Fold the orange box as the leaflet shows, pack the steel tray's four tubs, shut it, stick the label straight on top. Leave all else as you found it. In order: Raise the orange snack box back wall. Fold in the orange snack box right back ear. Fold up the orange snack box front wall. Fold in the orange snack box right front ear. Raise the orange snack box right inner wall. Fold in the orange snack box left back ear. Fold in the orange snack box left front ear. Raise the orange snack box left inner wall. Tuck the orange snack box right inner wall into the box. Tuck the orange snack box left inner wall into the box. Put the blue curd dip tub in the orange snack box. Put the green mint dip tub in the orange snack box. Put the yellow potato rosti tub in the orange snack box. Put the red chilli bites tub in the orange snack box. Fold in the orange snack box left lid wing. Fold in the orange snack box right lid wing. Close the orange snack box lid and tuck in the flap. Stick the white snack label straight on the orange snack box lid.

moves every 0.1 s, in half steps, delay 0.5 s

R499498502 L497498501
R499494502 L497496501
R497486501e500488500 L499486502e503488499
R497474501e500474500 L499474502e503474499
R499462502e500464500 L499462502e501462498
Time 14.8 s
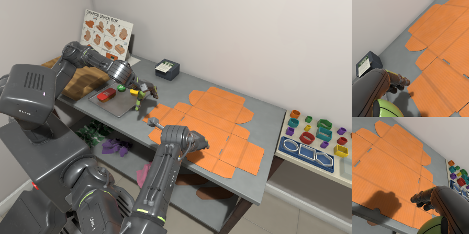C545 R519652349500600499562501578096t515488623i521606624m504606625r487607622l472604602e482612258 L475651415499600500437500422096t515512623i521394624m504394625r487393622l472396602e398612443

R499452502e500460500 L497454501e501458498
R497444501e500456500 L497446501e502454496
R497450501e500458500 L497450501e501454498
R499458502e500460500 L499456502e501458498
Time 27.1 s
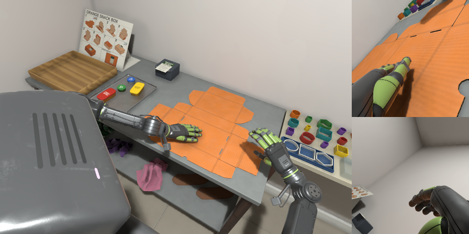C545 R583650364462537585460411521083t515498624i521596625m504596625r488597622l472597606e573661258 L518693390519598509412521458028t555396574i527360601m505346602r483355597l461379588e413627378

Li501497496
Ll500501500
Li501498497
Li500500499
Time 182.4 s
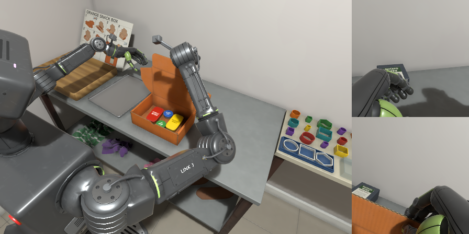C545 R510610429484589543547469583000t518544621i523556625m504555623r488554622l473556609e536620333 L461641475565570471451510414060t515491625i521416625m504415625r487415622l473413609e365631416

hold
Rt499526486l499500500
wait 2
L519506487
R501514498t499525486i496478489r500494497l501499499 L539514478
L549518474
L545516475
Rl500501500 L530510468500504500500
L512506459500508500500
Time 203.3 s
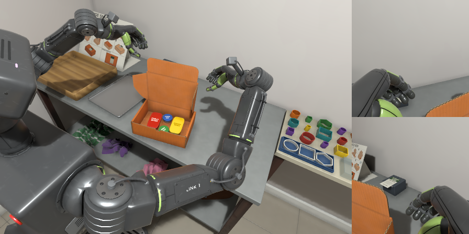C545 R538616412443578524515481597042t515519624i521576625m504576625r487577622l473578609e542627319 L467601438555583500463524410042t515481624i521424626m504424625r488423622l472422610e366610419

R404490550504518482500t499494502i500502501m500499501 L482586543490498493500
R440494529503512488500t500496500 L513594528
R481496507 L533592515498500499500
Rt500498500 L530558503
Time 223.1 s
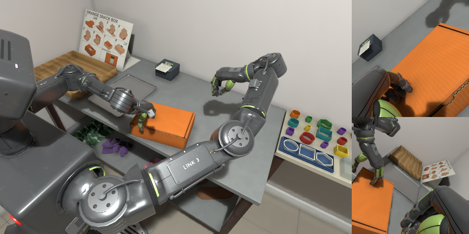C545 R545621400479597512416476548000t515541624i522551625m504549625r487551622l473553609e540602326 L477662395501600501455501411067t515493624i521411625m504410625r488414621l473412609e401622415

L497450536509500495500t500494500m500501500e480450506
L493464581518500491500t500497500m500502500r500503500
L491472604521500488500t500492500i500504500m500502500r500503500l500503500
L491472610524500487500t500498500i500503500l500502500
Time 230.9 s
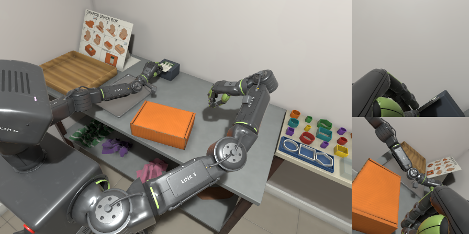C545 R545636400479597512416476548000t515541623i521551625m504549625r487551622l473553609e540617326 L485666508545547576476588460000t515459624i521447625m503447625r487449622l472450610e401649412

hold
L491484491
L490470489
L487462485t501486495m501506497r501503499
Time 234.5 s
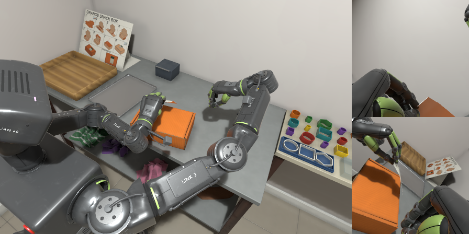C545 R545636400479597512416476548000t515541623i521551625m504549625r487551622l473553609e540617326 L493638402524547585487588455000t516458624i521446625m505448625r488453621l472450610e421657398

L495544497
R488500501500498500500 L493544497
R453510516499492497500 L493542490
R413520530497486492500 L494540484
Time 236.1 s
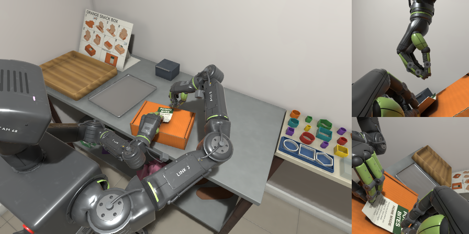C545 R505651413487599504406486531000t515541623i521551625m504549625r487551622l473553609e535625335 L491660395522562575482578441000t516458624i521446625m505449624r488452621l472450610e417674388

R498522499t501508498i500494498m501499499
Rt503522490i499486494m501495496
Rt505534481i498478489m501491494
R496516500498500499500t505534481m501491495 Lt499486495i500503500m500506498r500503498
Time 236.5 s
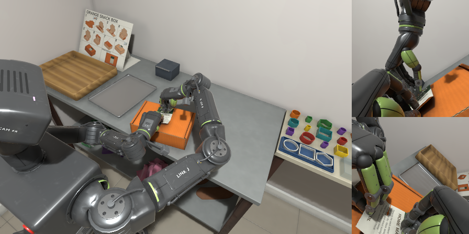C545 R496660413487599504406486531000t515541623i521551625m504549625r487551622l473553609e535630335 L491661395520573565479568430000t516459625i521447624m505449624r488451621l472450610e419674386

Rt506531482
Lt499489496i500502499m500504498r500502499e501506494
Lt500496499i500500499m500501499r501501500
L496496498t500501500i500499500m500499500r500499500l500499500
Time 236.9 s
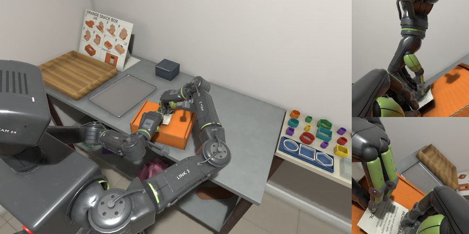C545 R497662413486599505406485531000t515543623i522551626m504549625r487551622l473553609e535632334 L491661395519573565478568430000t516460625i521448624m504448624r488451621l472450610e419674386

Lt500503500i500497500m500496500r500497500l500496500
L498496499i500497500r500497500
Rt505526484i498481491m498493497 Li500498500m500498500
Rt503519489i498486494m498495498 Lt500506500i500498500m500497500r500494500l500495500
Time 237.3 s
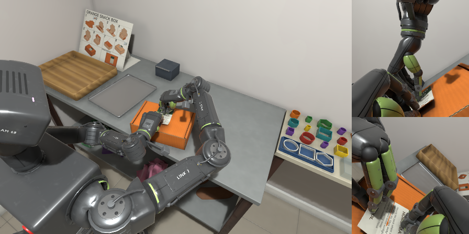C545 R496663413486599505406485531000t514548622i521550625m506548624r487551622l473553609e535632335 L491661395519573565478568430000t515460625i521448625m504448625r487451621l472450610e419675386

Rt502511493i500491496m498498499 Li500497500m500496500r500492500l500492500
Rt502502498i501496499m500501501 L496496498t499506500i500497501m500496501
Rt501494501i502501501m500503503 Lt499505500i500497501l500495500
L497496496t498507500i500496501m500496501r500496500l500495500
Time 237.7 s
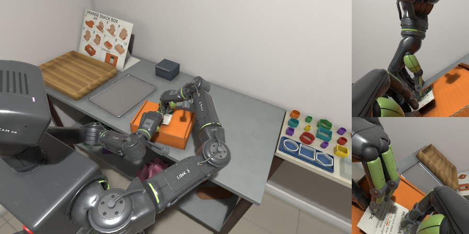C545 R496663413486599505406485531000t514548622i521550625m506548624r487551622l473553609e535632335 L491661395519573565479568430001t516462625i521446624m504446624r487449621l472448610e419675385

Rt500496500 L497496496t498507499i500496500
Rt501511495i499493497m500500501 L495496496t499508500i500496500m500496500r500496500l500497500e500508491
R500514496t504525487i498485492m500496498 L488488483e502522472
Rt505532482i498482490m501494497 L479480475e503530461
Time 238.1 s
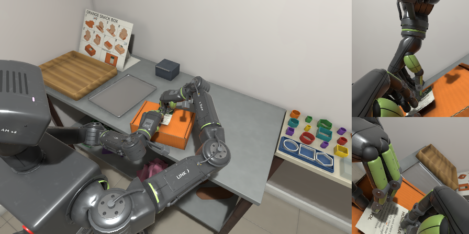C545 R496663414486599505406485531000t513546621i522549625m503548623r487551622l473553609e535632335 L491661395519573565479568430008t516465624i521442625m504441625r488441621l472439610e419675385

Ri499481490 L466478482495506502500t500500501e490526478
Rt508529483 L454482503489514506500t501495500i500502500m500502500r500502500l500502500
Rm502492496 L443490528480524510500t501494500e452506537
L434494547474532512500t501497500m500501500r500504500l500503500e434504551
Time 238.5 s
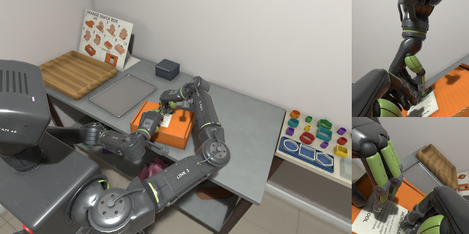C545 R496663414486599506406485531000t514543621i522550626m503547623r487551622l473553609e535632335 L490661395519573565479568430017t515470623i521438625m504438625r488437621l472435610e419675385

Rt507528483 L432496550472534513500t501493498i500504499m500502499e431506545
Rt506521489i499484493m502494498 L437500546472532513500t500499500i500501500m500501500
Rt504514493i500489495m502497499 L457514531482522509500t500494498i500503499m500502499
Rt503506497i501494498m501499500 L478530514492512503500t500491497i500504498m500503499
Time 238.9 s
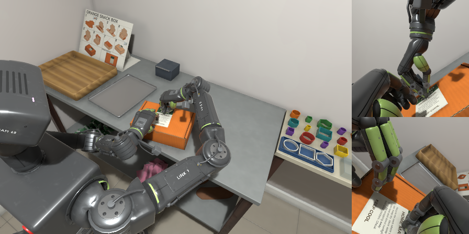C545 R496663413486599506406485531000t512548620i519551625m502548624r487551622l473553609e535632335 L485657391521576562475566429023t514474624i521436625m504436625r488435621l472434610e417681381

Rt501497500i501499500m501501501 L491536505497504501500t500501500i500499500m501500500
R498514490t500494501i499502501m500502502 L496532500t500499500i500501500m501500500
R492510470t500495501 L498520499t500496499i500503500m500501500
R485506447i500501500 Lt501495499i500505498m500502499
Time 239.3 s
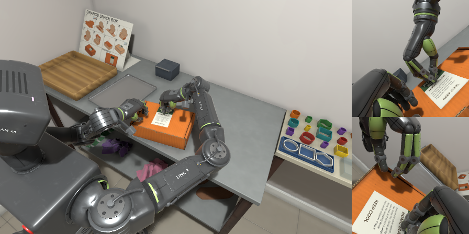C545 R496663413486599505406485531000t512548620i520549625m502548624r487551622l473553609e535632335 L471657401525589538450546426012t516467623i521440625m504439625r488439621l472437610e403682390

R482504434m499503502 Lt500498500i500504499m500502499
R480504433 Lm500502500
R472504447t500497500 L502506501
R465502466t500498500 Li499504499
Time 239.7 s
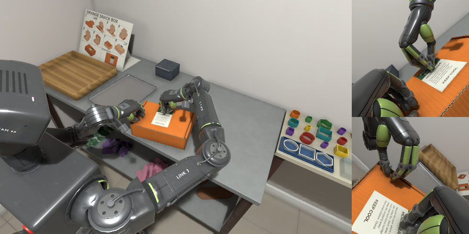C545 R496663413486599506406485531000t514545621i523550626m503548624r487551622l473553609e535632334 L467663402526590534446543428005t516460621i521441624m505440625r488440621l472437610e395686389

R472504503i501503501 Lm500501500
R486504535 Lt500513505i500496501m500497501
R501502555 Lt500516506
R512502565 Lt500518507
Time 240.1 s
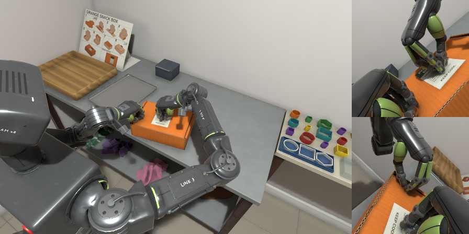C545 R492663401487599505406486531000t513543621i522549625m503549624r487551622l473553609e541633324 L467664402526591534446542428000t516454619i521444624m504442624r488440621l472437610e394687388

R517504568i500501500 Lt500519506
R521504565 Lt499522506
R532506546t501506499i499497499m500501501 Lt499524506
R544506525t503521492i498490496m501497499 Lt499526506
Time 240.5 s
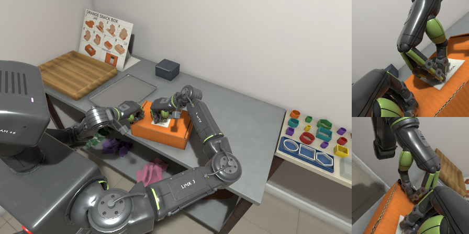C545 R487663400486599505406486531000t513541621i523549625m503548624r487551622l473553609e541633325 L468664402526590534446543428000t515454619i520443624m504443624r488440621l472437610e394687388

R553508500t505533483i498483491m501492496 Lt498527506
R551508480t506532482i497482490 Lt498529505
R531508457t506528483 Lt497531505
R504508440t508527484 Lt497532504
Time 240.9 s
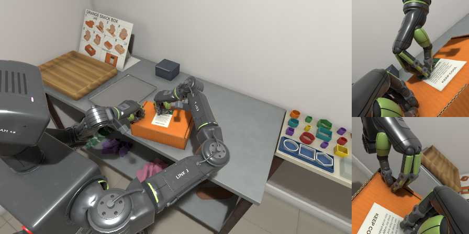C545 R491663414486599504406485531000t513541621i523548625m503548624r487551622l473553609e534632336 L468663403526590534446543428001t516456621i521440625m504440625r488440621l472437610e394687388

R487506432 Lt497534504
R481506432i499482490m503489495 Lt497535504
R479504431t507523486i500485492m503490496 Lt497536504
R482500434t505516491i500489495m503493497 L497512496t497537504
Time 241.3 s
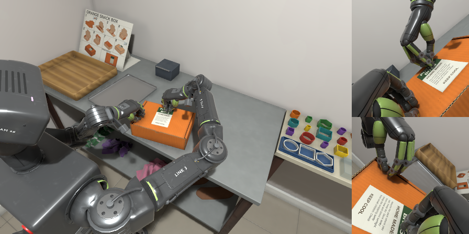C545 R500662415486599505406485531000t511549620i520547624m501550624r487551622l473553609e534631336 L468663403527590534447544428002t517457622i521440625m504440625r488440621l472437610e394686388

R496480456t504508495i501494498m502495498 L497492496t497538503
R515458478t503504497i502496499m502496499 L495470496t497539502r500499500
R545448492t501499499i501499500m501498499r500502500l499501500 L489458506
R571452494t500491501i500507502m500504500r500506500l499505500 L478452518t499518498i500496500m500496500r500496500l500497500e513468528
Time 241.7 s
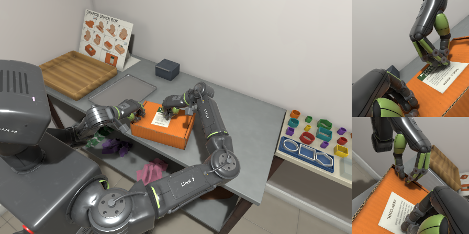C545 R499663403487599506406485531000t511550620i520547624m501551624r487551622l473553609e541633324 L468663403527590535447544428004t516459622i521440625m504440625r488440621l472437610e394686388

R587456490t499483503i500515503m500510501r500511500l498510500 L459452540t501483500e473458554
R591460489t499486503i500511502m499509501r500507500l500507500 L440460558t502496501i500495500m500494500r500495500l500494500e431452567
R590460491t500485502i501515502m501512501r500509500l500509500 L429464566t502503500i500499499m500498499e421464551
R590460491t501494501i500510501m501505500r500504500l501504500 L427466567t501488498i500494500m500494500r500494500l500494500e430478531
